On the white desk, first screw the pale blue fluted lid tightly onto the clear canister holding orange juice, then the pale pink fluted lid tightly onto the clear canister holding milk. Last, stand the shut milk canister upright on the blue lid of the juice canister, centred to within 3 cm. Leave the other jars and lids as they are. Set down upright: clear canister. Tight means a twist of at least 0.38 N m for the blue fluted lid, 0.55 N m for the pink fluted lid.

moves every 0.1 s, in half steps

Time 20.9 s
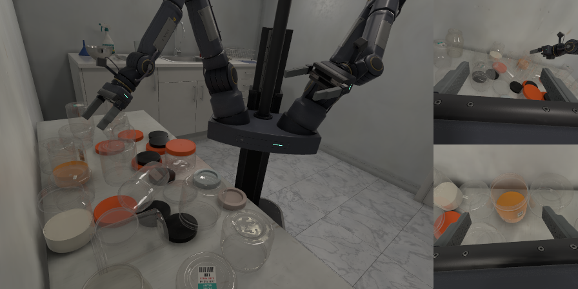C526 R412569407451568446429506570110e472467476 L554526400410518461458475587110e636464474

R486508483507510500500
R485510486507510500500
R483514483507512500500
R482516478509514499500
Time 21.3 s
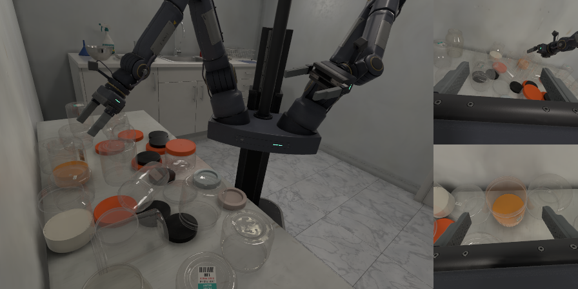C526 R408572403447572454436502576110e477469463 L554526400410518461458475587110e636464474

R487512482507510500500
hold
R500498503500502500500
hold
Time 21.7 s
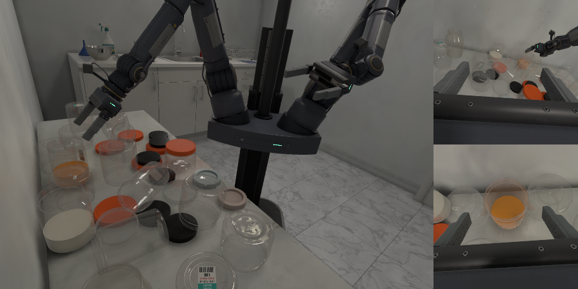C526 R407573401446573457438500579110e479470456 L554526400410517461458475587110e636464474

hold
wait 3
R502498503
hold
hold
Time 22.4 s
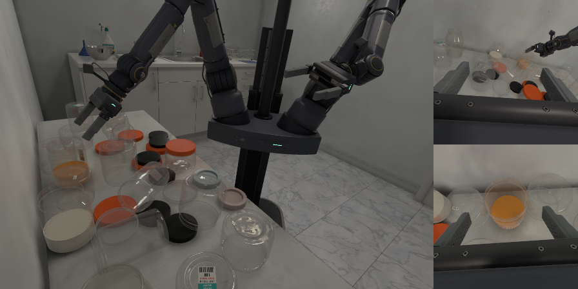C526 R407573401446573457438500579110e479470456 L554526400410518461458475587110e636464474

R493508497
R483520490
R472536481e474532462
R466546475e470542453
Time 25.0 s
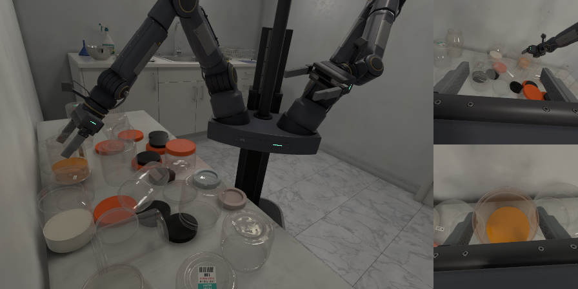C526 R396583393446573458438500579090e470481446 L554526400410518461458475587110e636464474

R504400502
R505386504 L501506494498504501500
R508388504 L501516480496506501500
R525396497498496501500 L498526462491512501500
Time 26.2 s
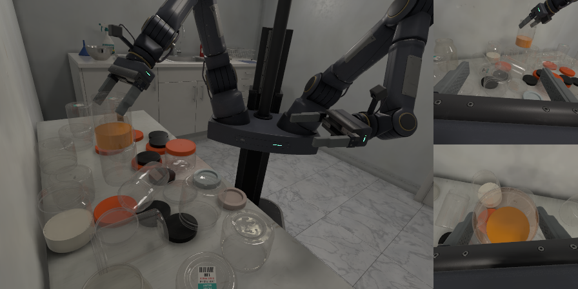C526 R439548384459573445419500559090e480463480 L552548372401508489489494599110e625478424

R613500477499478498500 L499540450488518501500
R615498476500478500500 L499532460491514501500
R613498477500478500500 L499520474494508502500
R610498479500480500500 L500508490
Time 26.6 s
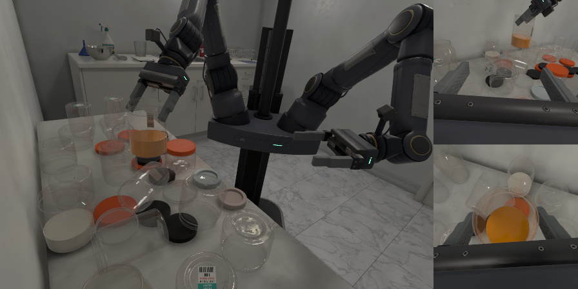C526 R463549378469573439411500545090e482463480 L552554364400507498498500600110e623488413

R613498477500478500500
R615498476500478500500
R612498478499480498500
R612498478499480498500
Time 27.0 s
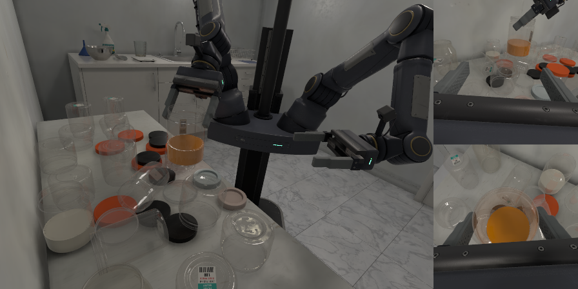C526 R488549373479573435405500531090e486462476 L552554364400507498498500600110e623488413

R612498478500478500500
R609498478500478500500
R612496478500478500500
R612498478500478500500
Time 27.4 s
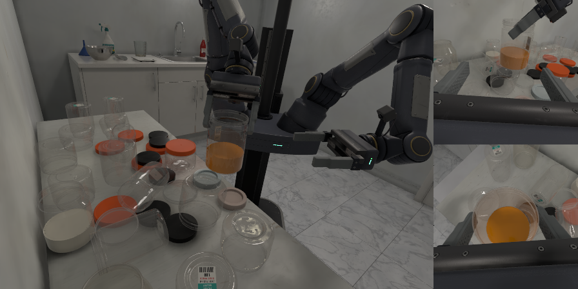C526 R512549367489573433401500515090e492462469 L552554364400507497497500600110e623488413

R610498479498480501500
R610498479497480500500
R601496481499480498500
R574496487500484500500
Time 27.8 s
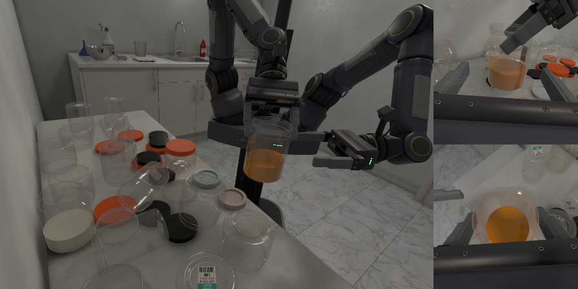C526 R535549362500573431400500500090e499464460 L552554364400507497497500600110e623488413

R549496493500490500500
R523496498
hold
hold
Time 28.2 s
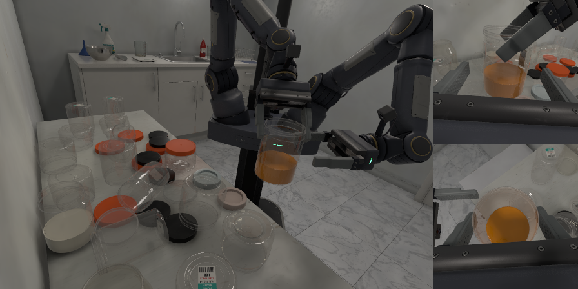C526 R539549362502573432400500498090e502465458 L552554364400507497497500600110e623488413

hold
hold
hold
R497498502 L500498503
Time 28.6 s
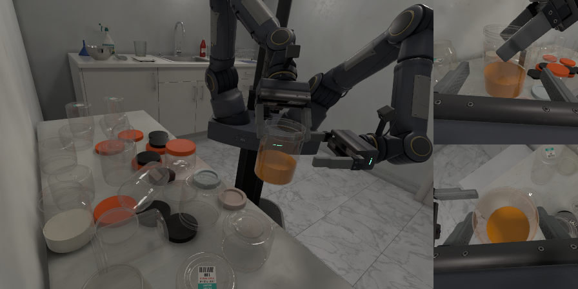C526 R539549362502573432400500498090e502465458 L552554364400507497497500600110e623488413

hold
hold
hold
L487498502
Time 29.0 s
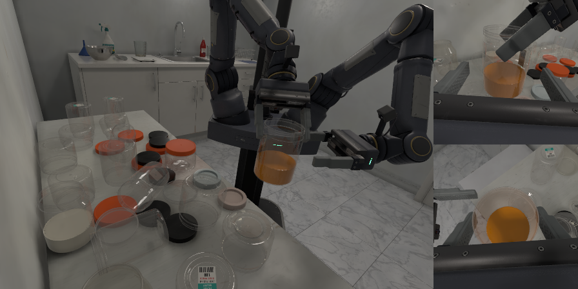C526 R539549362502573432400500498090e501465458 L552554364400507497497500600110e623488413

L472500502
L455502502
L445502502
L448500499
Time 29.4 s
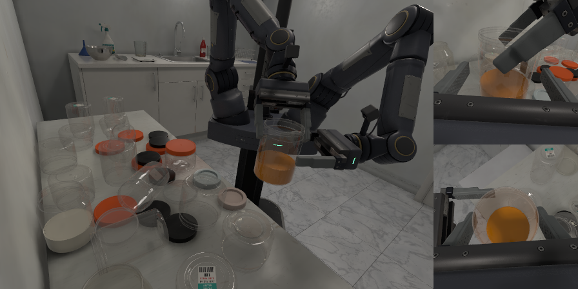C526 R539549362502573432400500498090e502465458 L542555364400507498498500600110e619489411

L457500501
L467500501
L477500502
L487500502
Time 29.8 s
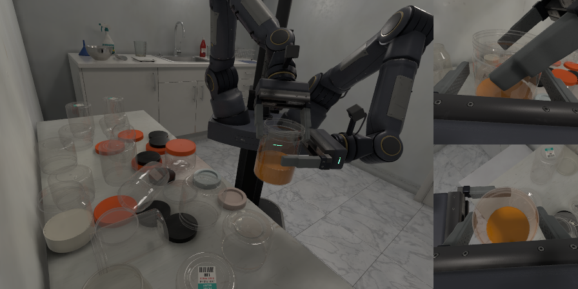C526 R539549362502573432400500498090e502465458 L536555364400507498498500600110e616490410

hold
hold
L500498503500500500460
L500498503500500500460
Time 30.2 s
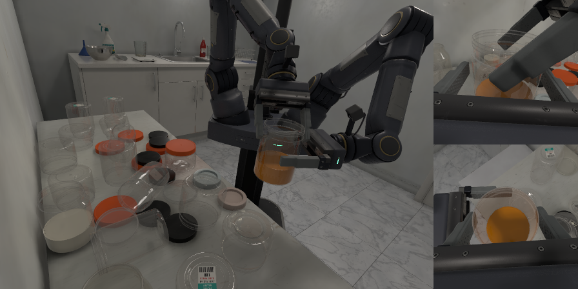C526 R539549362502573432400500498090e501465458 L536555364400507498497500600110e616490410

L500498503500500500460
hold
L501498502500500500460
L501498502500500500490
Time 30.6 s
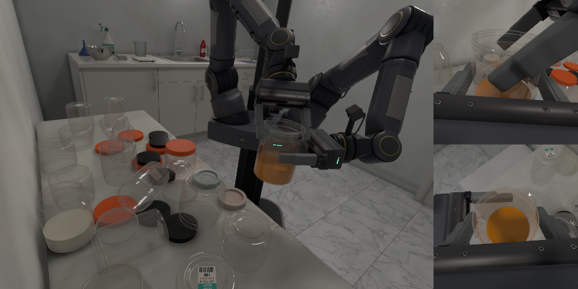C526 R539549362502573432400500498090e502465458 L536555364400507498498500600091e616490410

L501498502500500500490
L501498502500500500490
L500498500500500500490
hold
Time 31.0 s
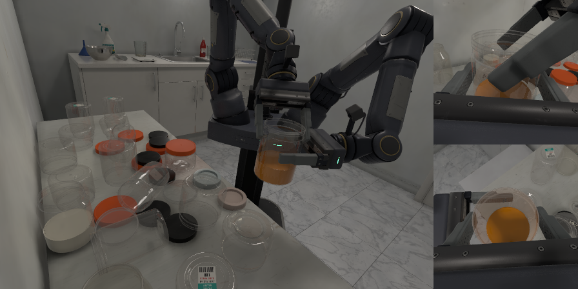C526 R539549361502573431400500498090e502465458 L536555364400507498498500600091e616490410

hold
hold
hold
R498498504500500500520
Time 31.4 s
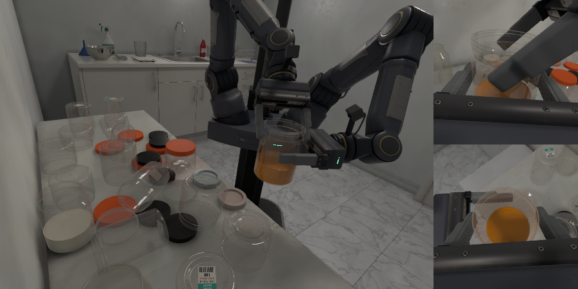C526 R539549361502573431400500498090e502465458 L536555364400507498498500600091e616490410

hold
hold
L501498502
hold
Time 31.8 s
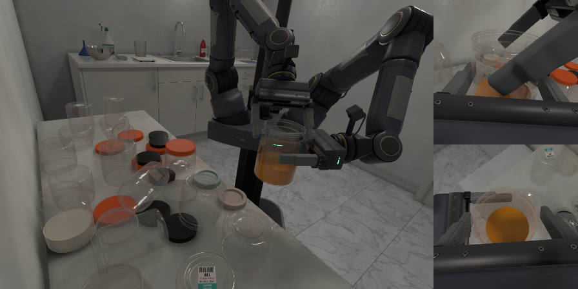C526 R539549362502573431400500498110e501465458 L536555364400507498498499600090e616490410

R501500504
hold
hold
R500494507
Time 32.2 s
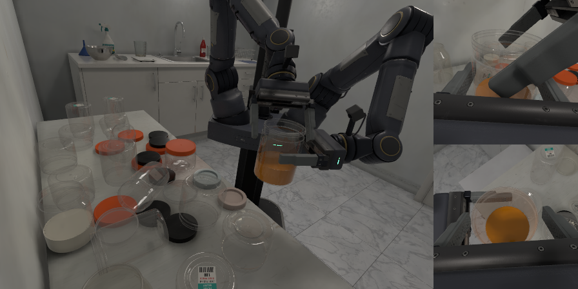C526 R539549362502573432400500498110e501465458 L536555364400507498498499600090e616490410

R500482517
R500464534500498500500
R496446554
R487456565505486507500
